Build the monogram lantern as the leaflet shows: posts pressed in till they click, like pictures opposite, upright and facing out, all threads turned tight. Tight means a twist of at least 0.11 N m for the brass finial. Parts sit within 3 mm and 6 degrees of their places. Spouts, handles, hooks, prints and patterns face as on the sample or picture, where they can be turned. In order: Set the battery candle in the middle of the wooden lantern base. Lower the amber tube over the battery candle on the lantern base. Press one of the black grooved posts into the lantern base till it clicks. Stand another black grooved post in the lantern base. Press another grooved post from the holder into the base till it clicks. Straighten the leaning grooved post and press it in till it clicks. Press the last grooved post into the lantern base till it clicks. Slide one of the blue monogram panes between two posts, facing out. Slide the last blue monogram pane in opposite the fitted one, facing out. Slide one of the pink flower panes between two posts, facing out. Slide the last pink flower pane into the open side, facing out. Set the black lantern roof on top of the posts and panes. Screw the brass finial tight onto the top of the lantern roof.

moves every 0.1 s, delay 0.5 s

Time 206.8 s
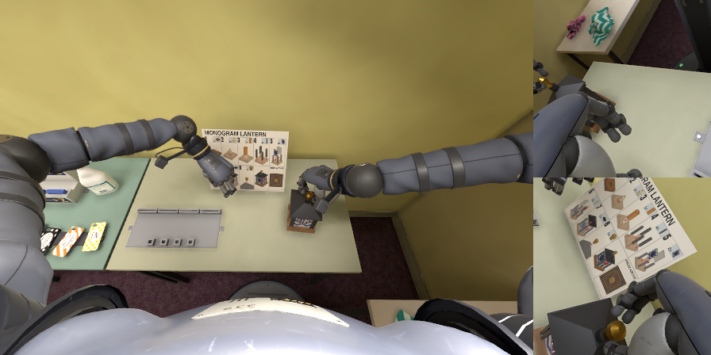C556 R534638326501600499432501574027t515526624i524568625m506568626r490541565l478540558e618549292 L463646335500600500420500559040t515480624i524426626m506426625r490460566l479461559e393568303

R501499502t500505500i500495500m500494500e505504496
R501499501i500495500m500494500
R500499501500500501500t500499500i500495500m500494500
R500501500i500495500m500494500
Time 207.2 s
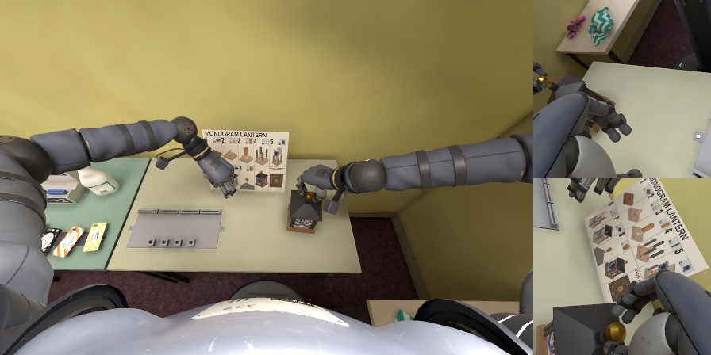C556 R534639326500600500428500570027t515526624i524568625m506568626r490540566l478539559e618549291 L463646335500600500420500559040t515480624i524426626m506426625r490460566l479461559e393568303

R500501500500501500500i500494500m500494500e502506497
R500501500500507499500t500503500i500499500m500498499
R501502499499513500500t500508498i499498499m500498498r500500499
R501501499500515500500t501513497i499497498m500496497r500500497l500500498
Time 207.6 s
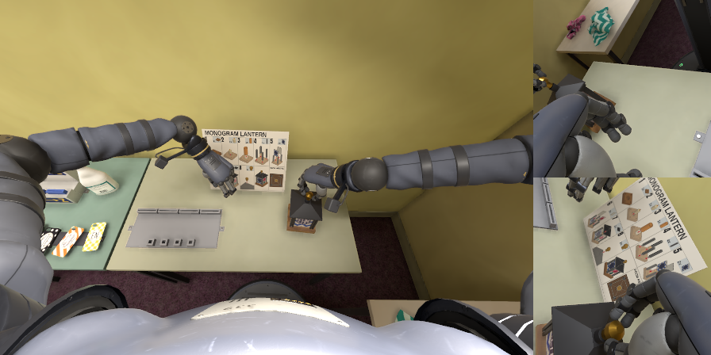C556 R534638326500600500428500570019t515528625i524562626m506561626r490540566l479539559e619549290 L463645335501600500420500559040t515480624i524426626m506426625r490460566l479461559e393568303

R501501500500516500500t501513496i499495498m500494497
R500501500500517500500t501512497r500500497l501500497
R500501500500517500500r500500497
R500502500500517500500r500500497l501501498
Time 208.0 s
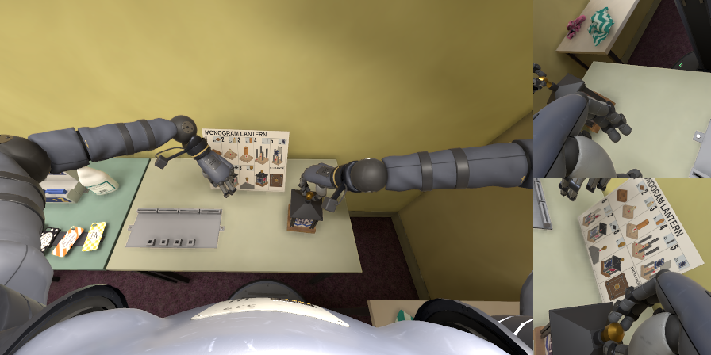C556 R534637326500600500434500575017t515526625i524559626m506559626r490540566l479539559e620551289 L464645335501600500420500559040t515480624i524426626m506426625r490460566l479461559e393568303

R500502500500517500500r500500497l500500498
R500502500500517500500e489508509
R500503500500520499500r500501497l500500498
R500503501499533499500
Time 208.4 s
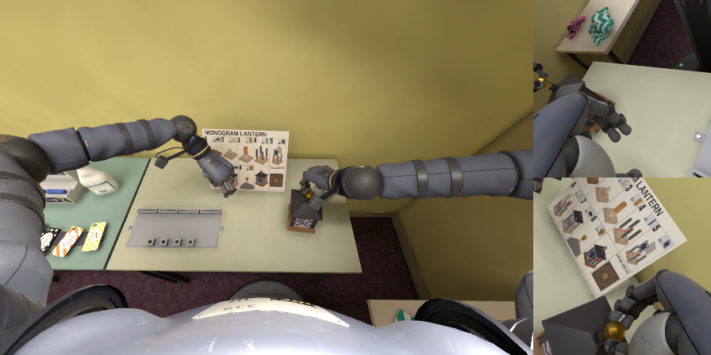C556 R535638326500600500457500590015t515529624i524560625m507559625r490540562l479539556e619559289 L463645335501600500420500559040t515480624i524426626m506426625r490460566l479461559e393568303

R500503501499546500500e468525522
R501503500500551499500t502512497r499501499l500501498e460522526
R501503500500553499500e458522523
R500503500499553499500e460519519
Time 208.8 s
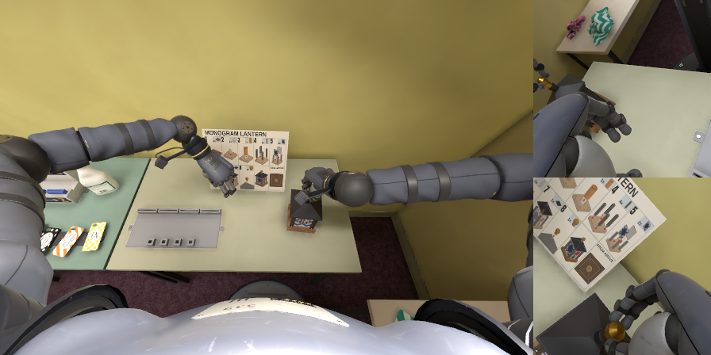C556 R535638327500600500484500599015t515529624i524559625m507559625r490540559l479539554e615563293 L463645335500600500420500559040t515480624i524426626m506426625r490460566l479461559e393568303

R500503500499551499500m499495498r500501499l500501499e462504520
R500503500499544499500e468491519
R500502501499534499500e477485515
R500502501500519499500
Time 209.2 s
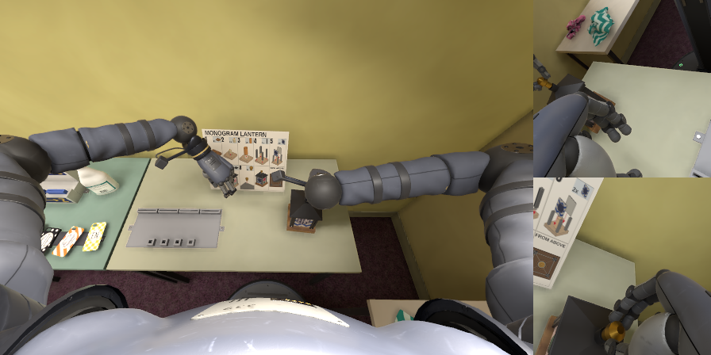C556 R535638327499600500555501584015t515528624i524559625m507558625r490541557l479540552e601573302 L464645335500600500420500559040t515480624i524426626m506426625r490460566l479461559e393568303

R501502501500507500500
R501502501
hold
Rt502509498i499496499m500496499r500501500
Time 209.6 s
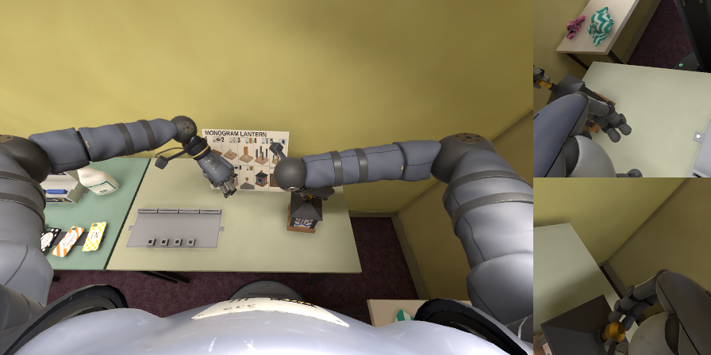C556 R535638326500600500593501538015t515528624i524559625m506558625r490542556l478541551e590573308 L464645335500600500420500559040t515480624i524426626m506426625r490460566l479461559e393568303

Rt501503500i500499500m500499500e498495502
R500501501500497500500t500499500i500501500m500501500r500499500e497489504
R500500501500486500500t500498500i500502500m500502500r500499500e501482504
R500500501499473500500t500497500i500504500m500504500
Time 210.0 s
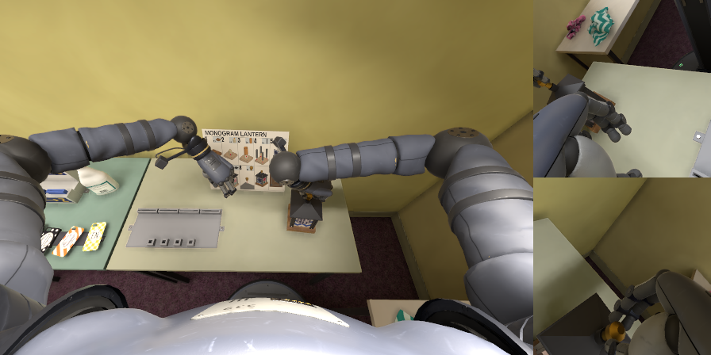C556 R535638326500600500596500527015t515528624i524559625m506558625r490542556l478541551e587571310 L463645335501600500420500559040t515480624i524426626m506426625r490460566l479461559e393568303

R500499501499461500500t500496500i500504500m500504500e515478498
R500498500500452500500i500506500m500507500r500500503l501498502
R499498500500448501500t501500500r500499503l501498505
R499500500500447501500t501502500i500503500r500499507l500499504
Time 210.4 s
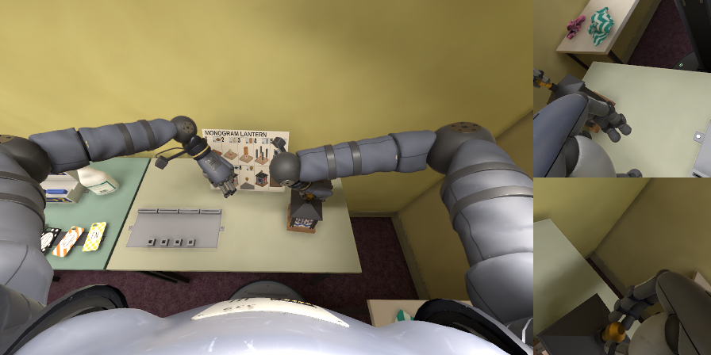C556 R535638326500600500594500535019t514526624i524560625m506560625r490542556l478541551e587567311 L464645335501600500420500559040t515480624i524426626m506426625r490460566l479461559e393568303

R500500500500447501500l500499503
R499500499500447501500r500500504l500501503e543488470
R499500499500448501500r500500502l500500503e542495466
R500500499500449501500r500500502e533493470
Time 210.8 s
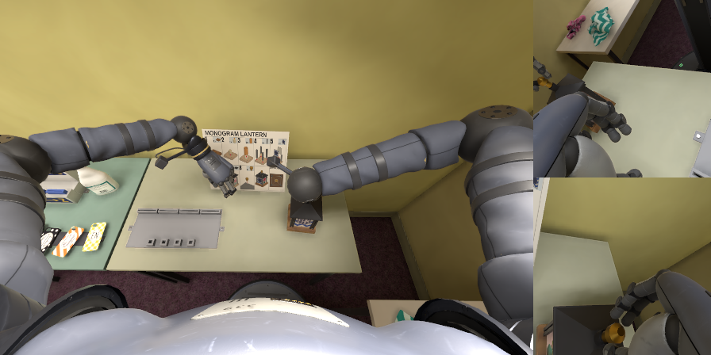C556 R535638327500600499558500581028t514523624i524566625m506566625r490542558l479540552e593560310 L464645335501600500420500559040t515480624i524426626m506426625r490460566l479461559e393568303

R501499500501456501500l500500502e522492479
R500499501500467501500e513495487
R499499501500482501500l501500501
hold
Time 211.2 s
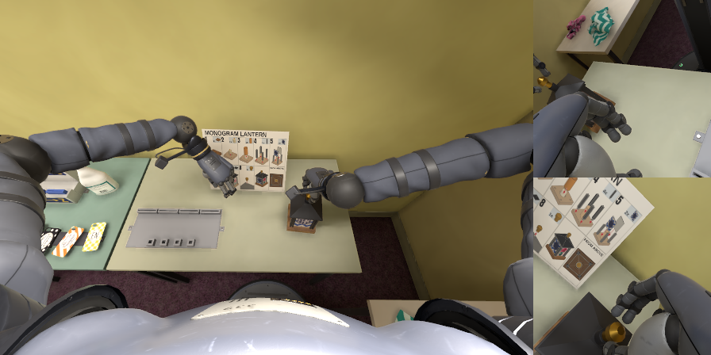C556 R534638326500600499472501596028t515525624i524568625m506568625r490541564l478540557e613552296 L463646335501600500420500559040t515480624i524426626m506426625r490460566l479461559e393568303

hold
R501500501500500500500
hold
hold
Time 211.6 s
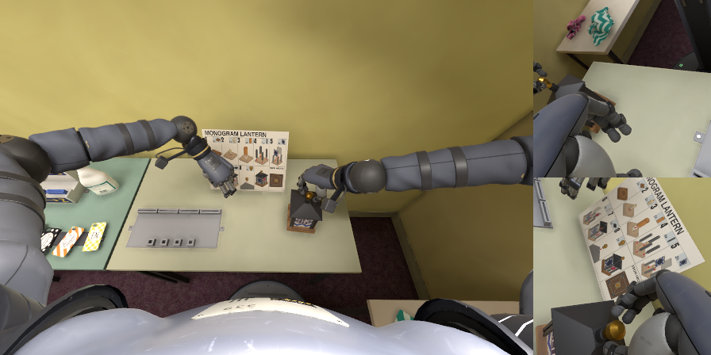C556 R534638326500600499430501571028t515525624i524568625m506568625r490541566l478540559e619550291 L463646335500600500420500559040t515480624i524426626m506426625r490460566l479461559e393568303

R499500500t500504500i500496500m500496500
Rt500505500i500495500m500495500
Rt500505500i500495500m500495500
Rt500499500i500495500m500495500
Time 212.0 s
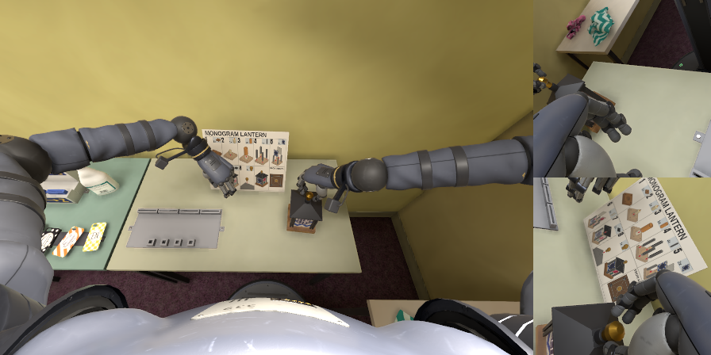C556 R535638326500600500428500570028t515525624i524568625m506568625r490541566l479539559e619549290 L463646335500600500420500559040t515480624i524426626m506426625r490460566l479461559e393568303

Rt500499500i500495500m500495500
R499501500500501500500i500495500m501495500
R500502500500507500500i500499500m500495500
R500502500500513500500t500505499i499499499m500499499
R501501500500515500500t501510498i499497499m500498499r500500499l500500499
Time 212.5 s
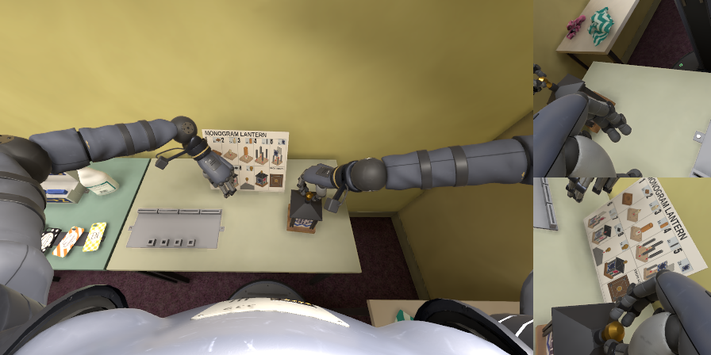C556 R534638326500600500428500570020t515528625i524562625m506563625r490541566l479539559e619549291 L463646335500600500420500559040t515480624i524426626m506426625r490460566l479461559e393568303

R501501499500516500500t502514497i499495499m500497498r500500497l500500497
R500501500500517500500i499494498m500495497
R500501500500517500500r500500497l501500497
R500502500500517500500r500500497
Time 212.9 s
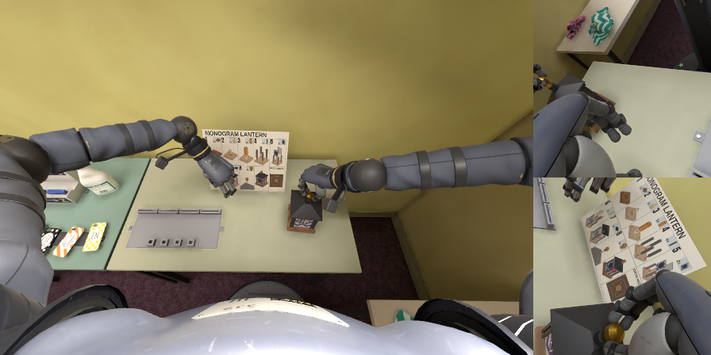C556 R534638326500600500432500573018t515526625i524559626m506558626r490541566l479539559e619551290 L464646335501600500420500559040t515480624i524426626m506426625r490460566l479461559e394568303

R500502500500517500500l501501498e491509508
R500502500500517499500r500500497l500500498
R500502500500520499500
R500503500499532500500r500501497l500500498
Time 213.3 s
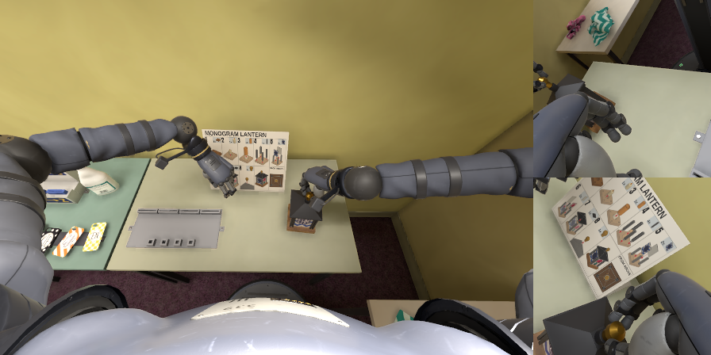C556 R534638326500600500454500589015t515528625i524559625m506559625r490540563l479540557e619559290 L463646335500600500420500559040t515480624i524426626m506426625r490460566l479461559e393568303

R501503501499545500500e469524521
R501502500500552499500
R500502500500553499500r499501499l500501499e458529520
R500503500499553499500e460521518
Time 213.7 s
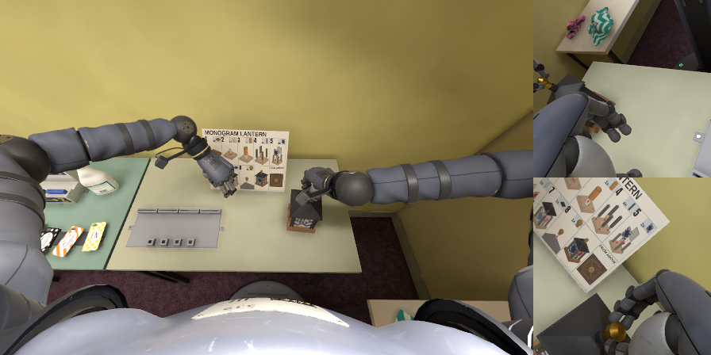C556 R534638327500600500476500597015t515528625i524559625m506559625r491540560l479540554e616561293 L463645335500600500420500559040t515480624i524426626m506426625r490460566l479461559e393568303

R500503500499551499500e461504520
R500502500500544499500m499495499r500501499l500501499e468491519
R500502500500534499500e477486515
R500502500499519499500
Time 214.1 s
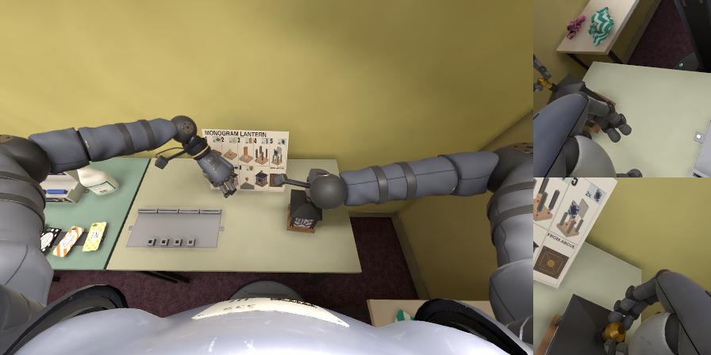C556 R535638327499600500537501593015t515528625i524558625m506559625r491541557l479540552e605571300 L463645335500600501420500559040t515480624i524426626m506426625r490460566l479461559e393568303

hold
hold
Rt502509498i499496499m500496499e498493503
R500501501500498500500t501503500i500499500m500499500e499488504
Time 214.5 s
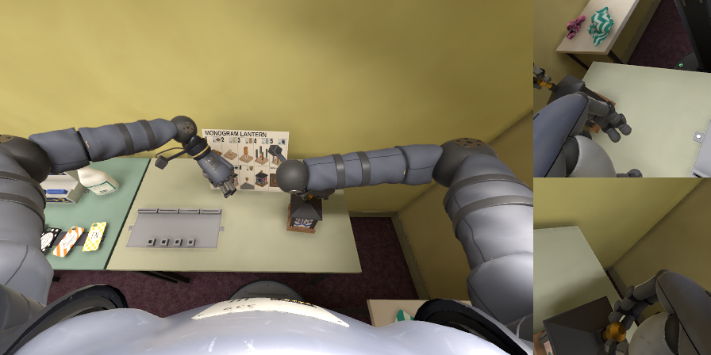C556 R535638326500600500593500538015t514528624i524558625m506559625r490542556l478542551e588573309 L464645335500600500420500559040t515480624i524426626m506426625r490460566l479461559e393568303

R499500501500487500500t500499500i500501500m500501500e501483504
R499500501499473501500t500498500i500502500m500502500
R500499501499460501500t500497500i500503500m500503500e515477498
R500499501500451500500t500496500i500504500m500504500
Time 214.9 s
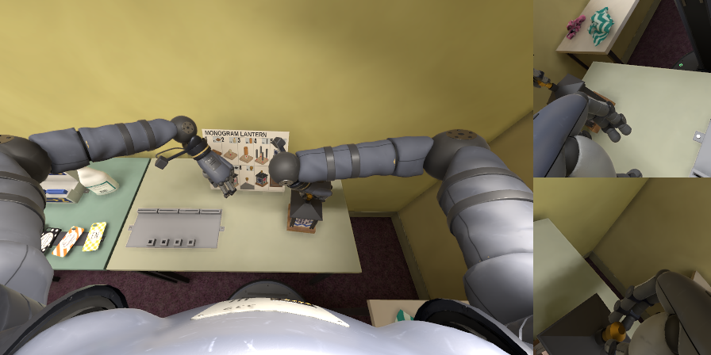C556 R535638326500600500596500527015t514528625i524558625m506558625r490543556l478542551e586571310 L463645335500600500420500559040t515480624i524426626m506426625r490460566l479461559e393568303

R499499500500448500500i500507500m500507500r500500503l500498504
R499499499500448501500t501500500r500499504l500499503
R500499500500448501500t501502500m501504500r500498507l501498505
R500500499500447501500l500500503e542488470
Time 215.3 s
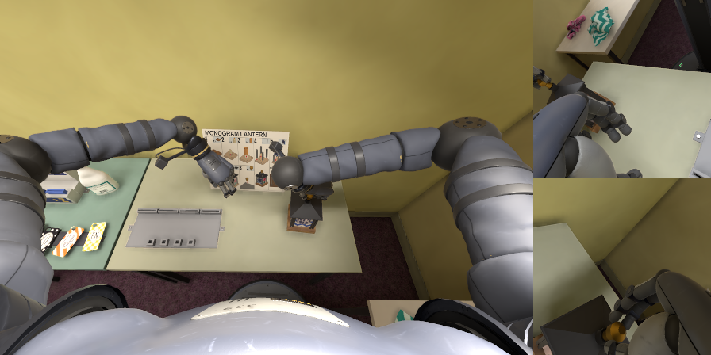C556 R535638326500600499585501553019t514526625i524560625m506561626r490543556l478542551e590563311 L464645335501600500420500559040t515480624i524426626m506426625r490460566l479461559e393568303

R499500499500447501500r500501503l500500503
R500500500500449501500r500500502l500500502e528485474
R500499500500457501500r500500502e519488481
R500499500500467501500e510491489
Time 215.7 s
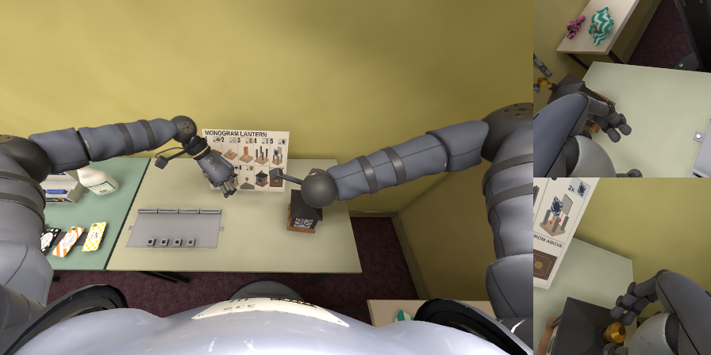C556 R535638327500600499531501595028t514523625i524567625m506567626r490542559l478540554e600556306 L464645335501600500420500559040t515480624i524426626m506426625r490460566l479461559e393568303

R500499501500482501500r500499501l501500501
R500500501500494501500
R500500501
Rl500499501
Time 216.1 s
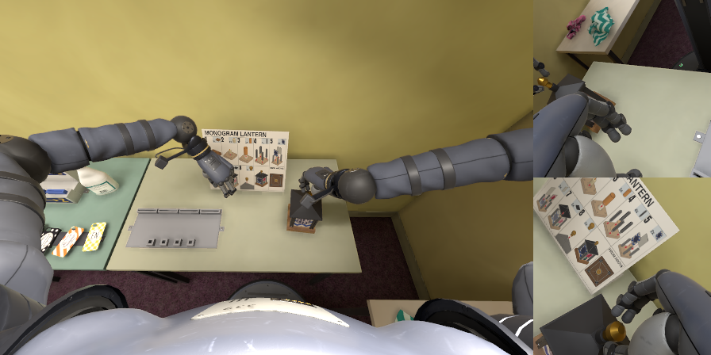C556 R534638326501600499454501589028t515525625i524568625m506568626r490541564l478540558e615549295 L463645335500600500420500559040t515480624i524426626m506426625r490460566l479461559e393568303

Rt500506500i500496500m500495500
Ri500495500m500494500e502504498
R501500501501500499500t500503500i500495500m500494500
Rt500500499i500495500m500494500
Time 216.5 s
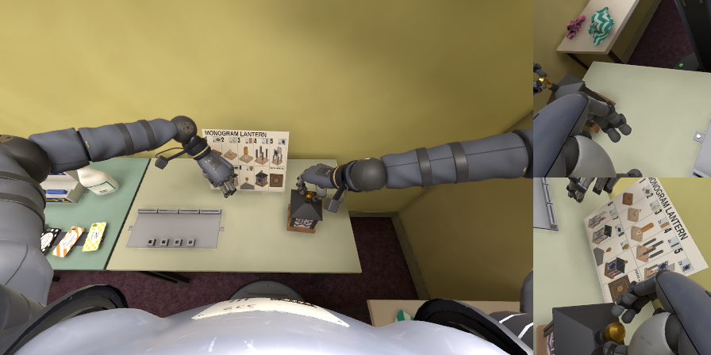C556 R534638326500600499428500570028t515525625i524568625m507568626r490540566l479540559e618546292 L463645335501600500420500559040t515480624i524426626m506426625r490460566l479461559e393568303

Ri500495500m500494500e502505498
Ri500494500m500494500
R500501500500502500500t500502500i500498500m500498500
R500502499500507500500t500507499i499498499m500498498l500500499
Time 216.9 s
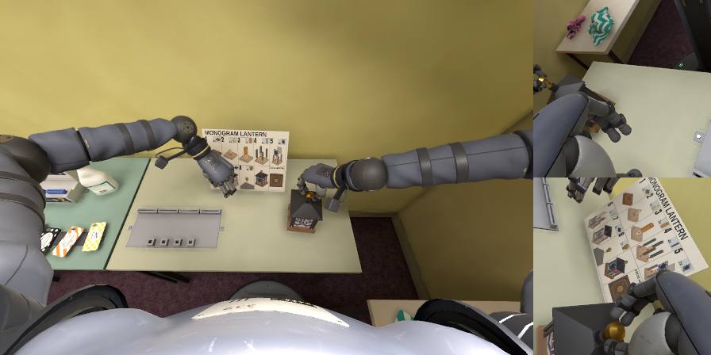C556 R534638326500600499428500570020t515528625i524564625m507564626r490540566l479539560e618546292 L463645335500600500420500559040t515480624i524426626m506426625r490460566l479461559e393568303

R501502499500512500500t501513497i499497498m499497497r500500498l501501498
R501501500500515500500t501515496i499496498m499495497r500500497l501500497
R500501500500517500500t502513497i499495498r500500497l501500497
R500501501500517500500m500494498r500500497
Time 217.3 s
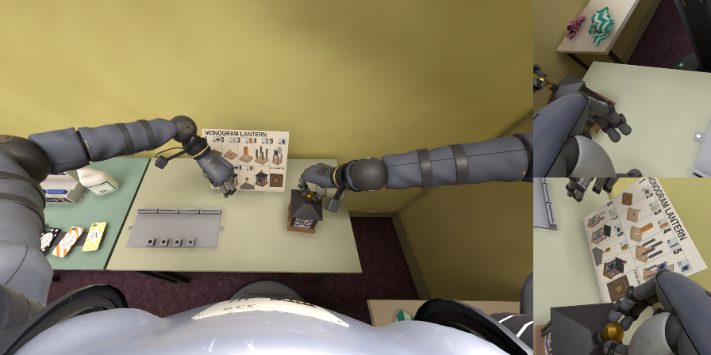C556 R534638327500600500429500570017t515526625i524559626m507558626r490540566l479539560e619549291 L463645335501600500420500559040t515480624i524426626m506426625r490460566l479461559e393568303

R500501501500517500500r500500497l501500498
R500502501500517500500r500500497l500500498
R500502500500518500500
R500502500500518500500m500495498r500501497l500500498
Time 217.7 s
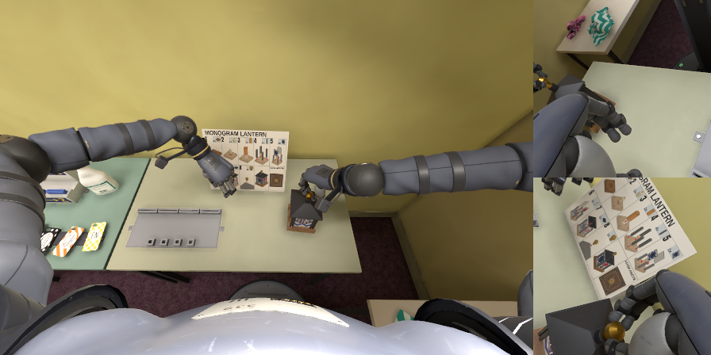C556 R534638327501600500446500584015t515528624i524559625m506558625r490540563l479539557e619555290 L463645335500600500420500559040t515480624i524426626m506426625r490460566l479461559e393568303

R500503500500520500500
R500503501500532500500e478516517
R500503501500545500500r499501499l500501499
R500503501500552500500e460524525
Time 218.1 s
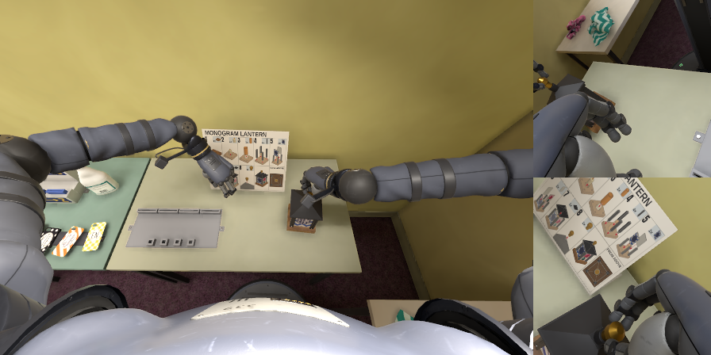C556 R535638327500600500470500595015t515528624i524559625m506558625r491540560l479539554e617560292 L463645335501600500420500559040t515480624i524426626m506426625r490460566l479461559e393568303

R500503501500553499500e459524522
R500503500500553499500r500501499l500501499e459519519
R500503500500552500500e462503520
R500503501500544499500e468490519
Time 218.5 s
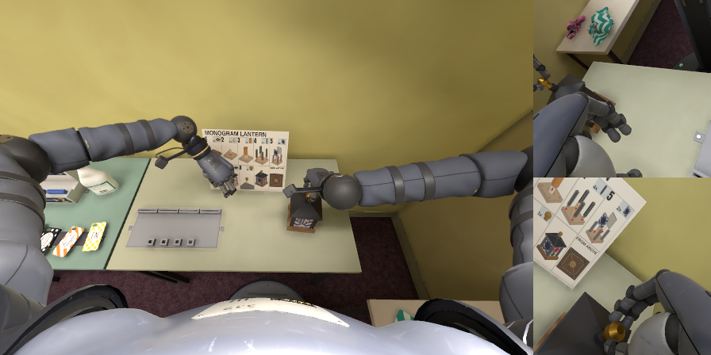C556 R535638327500600500517500599015t515528624i524559625m507558625r490541558l479539553e609568298 L463645335500600501420500559040t515480624i524426626m506426625r490460566l479461559e393568303

R500503501499534499500r500501499l500501499e476488514
R500503501499520500500e487491508
R500502501500507500500
hold
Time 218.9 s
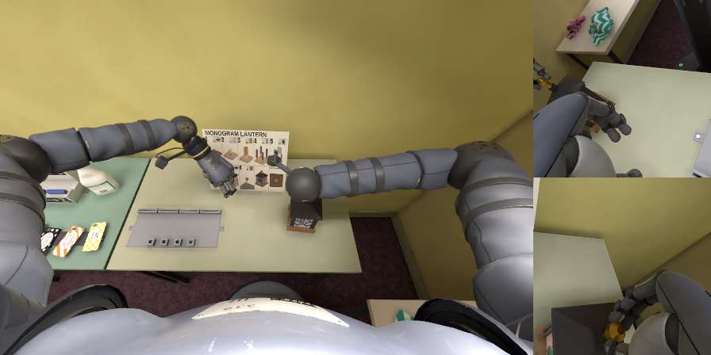C556 R535639327500600500577500564015t514528624i524559625m507558625r490542557l478541552e596574305 L463645335500600501420500559040t515480624i524426626m506426625r490460566l479461559e393568303

hold
Rt503510497i499497499m500496498
R500501502500497500500t501503500i500499500m500499500e498490503
R500501502500486500500t500499500i500501500m500501500e501481504
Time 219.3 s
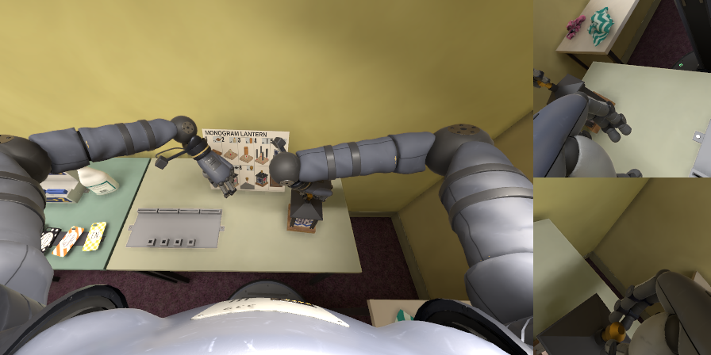C556 R536638326500600500596500527015t514528624i524559625m507558625r490542556l478542551e587570311 L464645335501600500420500559040t515480624i524426626m506426625r490460566l479461559e394568303

R499500502500473500500t500498500i500502500m500502500
R499499502500460500500t500497500i500504500m500503500e514479498
R500499501499451500500t500496500i500505500m500504500
R500499500499448500500t501497500i500506500m500508500r500500503l501498504
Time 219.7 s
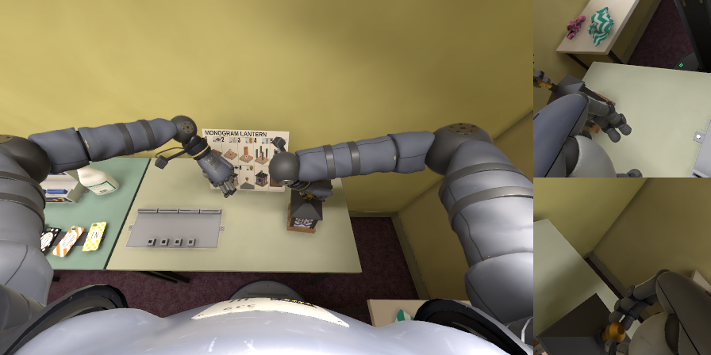C556 R535638326500600500596499527016t514528624i523559625m507558625r490542556l478542551e586570311 L464645335501600500420500559040t515480624i524426626m506426625r490460566l479461559e393568303

R499499499500448500500m500506500r500499503l500499503
R499499499500448500500t501502500i500503500r500498507l501498506
R499500499500447501500t500503500r500499504l500499503e543489470
R499500499499447501500l500500503e545498464
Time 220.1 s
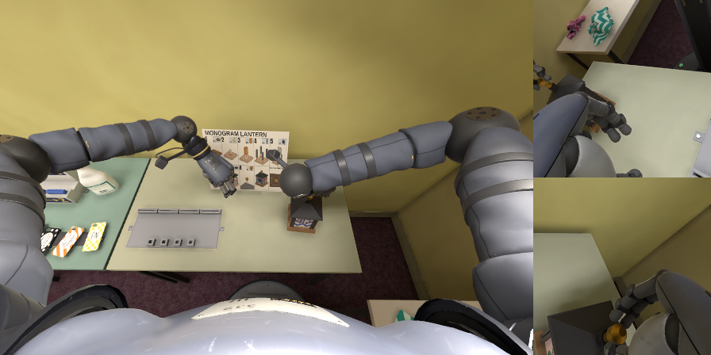C557 R535638327500600500566500575024t514524625i524563625m507562625r490542556l478542551e592559310 L464645335501600500420500559040t515480624i524426626m506426625r490460566l479461559e393568303

R501500499500449500500r500500502l500500502
R501499500500456501500l501499502e521490480
R499499500500466501500r500500502l501500502e512493487 Le500499500
R499499501500482501500r500500502
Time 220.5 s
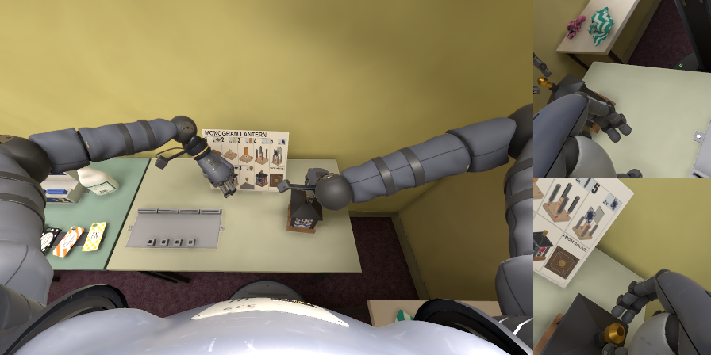C556 R534638327501600500492500600029t515524625i524568625m507568625r490541562l478539556e608552301 L464645335501600500420500559040t515480624i524426626m506426625r490460566l479461559e393568303

R500500501l500500501
hold
R501500500500500500500
hold
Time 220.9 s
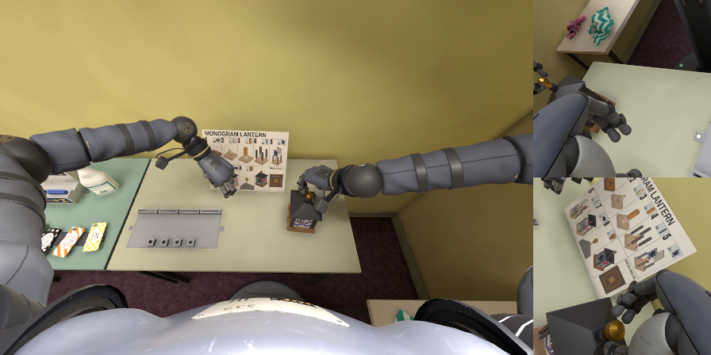C556 R534639326501600500436501577027t515525625i524568625m507568625r490541564l479539558e617550293 L463646335500600500420500559040t515480624i524426626m506426625r490460566l479461559e393568303

R500500500
Rt500505500i500497501m500495500
R499500500500500501500t500506500e503505497
R499500499i500495500m500494500e504507496
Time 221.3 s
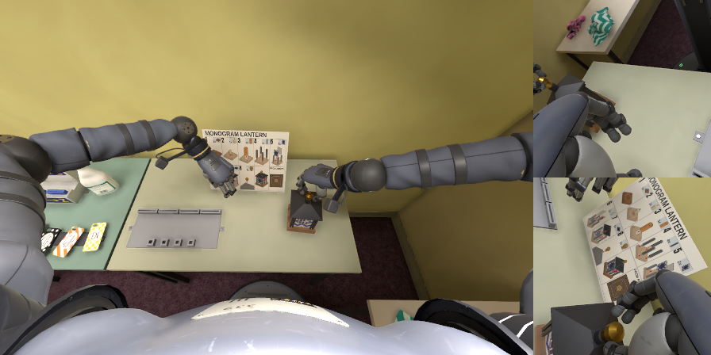C556 R534638326501600500429500570027t515525625i524568625m507568625r490541565l479539560e618548291 L463646335501600500420500559040t515480624i524426626m506426625r490460566l479461559e393568303

Rt501500500i500493500m500494500e502504498
Ri500493500m500494500
Ri500494500m500499500e501503500
R500502500499501500500t501506499i500497499m500498499
R501502499499506500500t501515496i499496498m499495497r500500499l500500498
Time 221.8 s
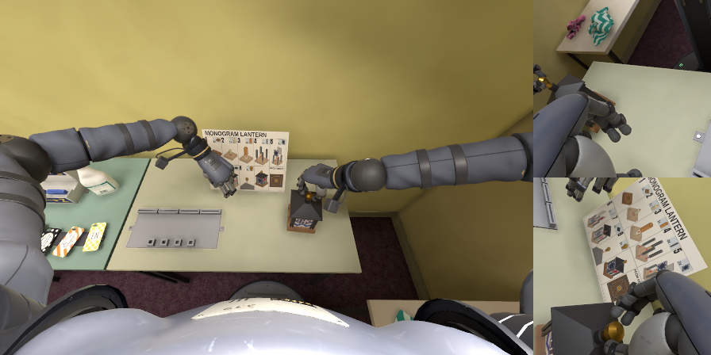C556 R534638326500600500428500570022t514528625i524565626m507563626r490541565l479539560e619549290 L463645335500600500420500559040t515480624i524426626m506426625r490460566l479461559e393568303

R501501500500511500500t502519495i499494497m499493497r500500497l501500497
R500501500500514500500t502519494i498492497m499492496
R500501500500514500500t502520494i498491497m500491496r500500497l501501497
R500502501500515500500t503521493i498490496m500490495r500500497
